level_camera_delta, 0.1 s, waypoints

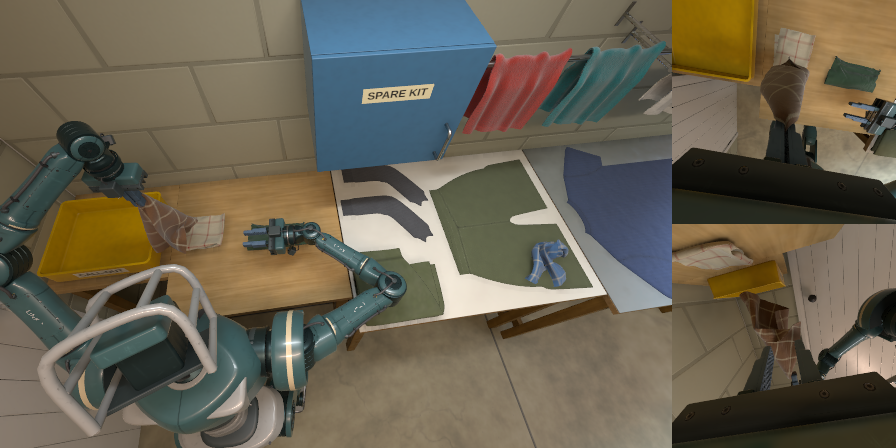R -267 881 435, -100 4 -8, 8 1 -100, 30. L -492 657 429, -1 100 -1, 100 1 8, 2. Base. Camera 1080, 2 87 49, 100 -2 0

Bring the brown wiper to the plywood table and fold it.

R501501500500500499500 L500500500501498500498 B500500500
